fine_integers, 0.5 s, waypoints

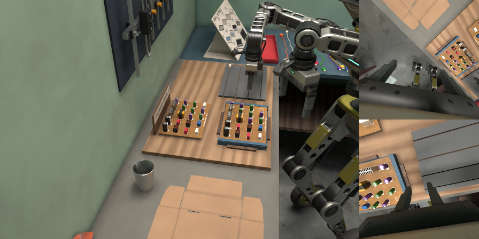R 374 -260 110, 0 1 -100, -53 -85 -1, 40. L 490 191 326, 0 0 -100, 0 -100 0, 110. Base. Camera 1054 882 905, -23 -76 -60, -95 32 -3
37359,-25965,11022,-30153,8581,-7,4041,49008,19124,32599,31405,31,-1,11000,0,0,0

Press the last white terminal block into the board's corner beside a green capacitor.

34386,-44925,11021,-30200,8601,-7,4041,49039,19106,32574,31412,22,1,11000,0,2,-1
